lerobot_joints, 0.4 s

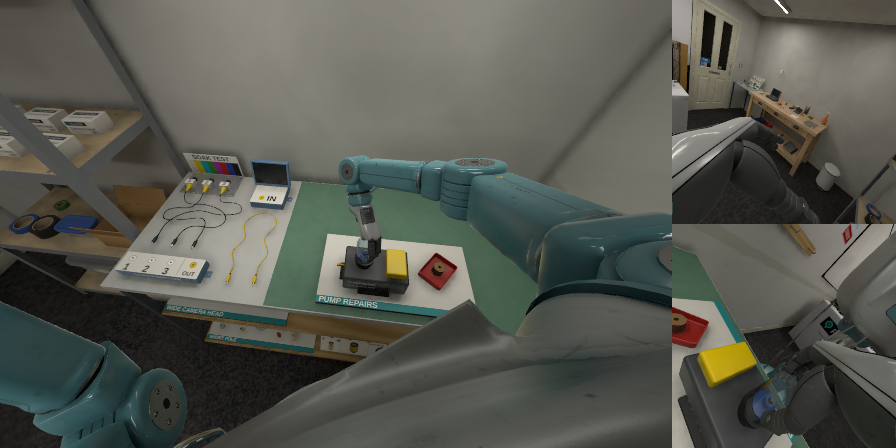R joints 61 31 -82 53 95 -100 -147, 404 -290 984, 0 0 -100, -98 20 0, 48, tips 15 14 124, 22 77 125, 4 78 125. L joints 31 -9 4 137 114 99 -100, 409 409 1358, 79 38 -48, 43 -90 0, 96, tips 15 12 123, 21 -106 124, 4 -106 125. Torso joints 521. Base. Head -26 51. Camera 87 -33 1573, 57 -28 -78, -44 -90 0
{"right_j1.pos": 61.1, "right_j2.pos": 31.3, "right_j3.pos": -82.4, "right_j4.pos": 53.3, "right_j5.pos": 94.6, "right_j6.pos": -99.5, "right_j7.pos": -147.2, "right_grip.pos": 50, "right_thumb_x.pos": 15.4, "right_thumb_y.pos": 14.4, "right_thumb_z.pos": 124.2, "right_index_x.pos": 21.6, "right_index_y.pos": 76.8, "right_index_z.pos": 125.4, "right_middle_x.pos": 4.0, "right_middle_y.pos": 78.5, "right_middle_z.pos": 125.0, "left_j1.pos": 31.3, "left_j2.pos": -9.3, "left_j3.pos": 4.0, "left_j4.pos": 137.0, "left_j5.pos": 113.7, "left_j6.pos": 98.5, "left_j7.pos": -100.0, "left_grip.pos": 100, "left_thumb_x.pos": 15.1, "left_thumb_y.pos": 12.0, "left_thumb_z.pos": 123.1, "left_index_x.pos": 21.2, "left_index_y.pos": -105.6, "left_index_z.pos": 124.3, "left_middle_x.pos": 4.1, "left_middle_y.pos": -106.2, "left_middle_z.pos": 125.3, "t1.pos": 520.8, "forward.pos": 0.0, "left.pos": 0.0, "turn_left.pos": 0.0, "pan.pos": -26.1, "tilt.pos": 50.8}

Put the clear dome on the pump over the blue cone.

{"right_j1.pos": 60.2, "right_j2.pos": 29.8, "right_j3.pos": -82.5, "right_j4.pos": 50.2, "right_j5.pos": 93.8, "right_j6.pos": -98.5, "right_j7.pos": -149.0, "right_grip.pos": 35, "right_thumb_x.pos": 16.5, "right_thumb_y.pos": 36.3, "right_thumb_z.pos": 120.2, "right_index_x.pos": 20.4, "right_index_y.pos": 62.5, "right_index_z.pos": 122.3, "right_middle_x.pos": 4.3, "right_middle_y.pos": 70.0, "right_middle_z.pos": 123.0, "left_j1.pos": 31.3, "left_j2.pos": -9.3, "left_j3.pos": 4.0, "left_j4.pos": 137.0, "left_j5.pos": 113.7, "left_j6.pos": 98.5, "left_j7.pos": -100.0, "left_grip.pos": 100, "left_thumb_x.pos": 15.1, "left_thumb_y.pos": 11.9, "left_thumb_z.pos": 123.1, "left_index_x.pos": 21.2, "left_index_y.pos": -105.6, "left_index_z.pos": 124.3, "left_middle_x.pos": 4.1, "left_middle_y.pos": -106.1, "left_middle_z.pos": 125.3, "t1.pos": 520.9, "forward.pos": 0.0, "left.pos": 0.0, "turn_left.pos": 0.0, "pan.pos": -26.0, "tilt.pos": 50.8}
